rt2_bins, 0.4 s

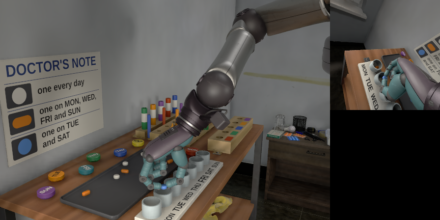R 474 159 39, 0 0 -100, 89 45 0, 2, tips 18 34 106, 19 57 108, 7 44 64, -10 41 58, -21 41 52. Base. Camera 320 747 362, 24 -94 -24, -97 -25 0

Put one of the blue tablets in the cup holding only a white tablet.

0 128 128 127 128 128 128 255 128 128 128 128 129 129 128 128 128 128 128 128 128 128 128 128 128 128
